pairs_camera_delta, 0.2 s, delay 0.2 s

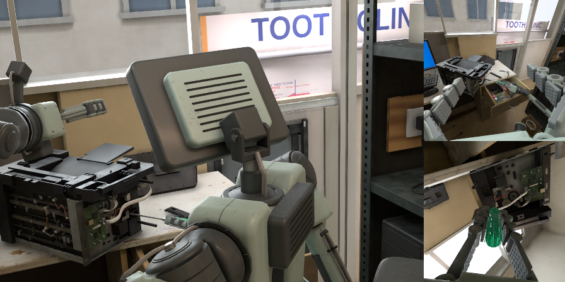R -99 215 1425, -86 -17 48, -43 -25 -86, 20. L -242 -39 901, 15 -14 98, 94 -27 -19, 116. Camera 1399, -6 -96 -26

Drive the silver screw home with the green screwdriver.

R: position x=-3 y=+0 z=+2 rotation rx=-4.6 ry=-0.4 rz=+2.7 grip=-20 | L: position x=-1 y=+0 z=+0
